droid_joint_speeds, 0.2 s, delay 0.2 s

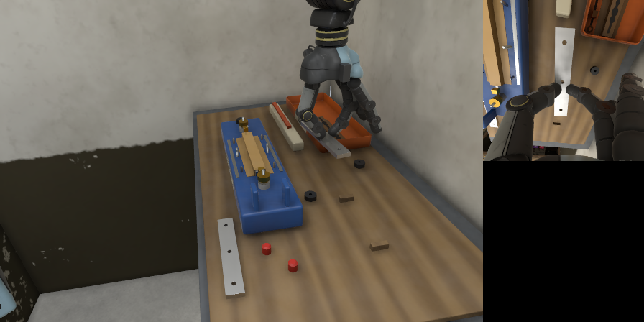R joints 3 40 -9 91 7 49 14, 773 -125 137, 1 -1 -100, 87 -49 1, 7, tips 0 -16 176, 30 108 171, 0 15 178, -30 99 175. Torso joints 498. Camera 197 -489 455, 57 65 -50, 72 -69 -7

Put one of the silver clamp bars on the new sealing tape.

[-0.35, -0.21, -0.06, 0.42, -0.02, -0.19, 0.45, 1.00, 0.000, 0.000, 0.000, 0.000, 0.000, 0.000, 0.000, 0.000, 0.000, 0.000, 0.000, 0.000, 0.000]
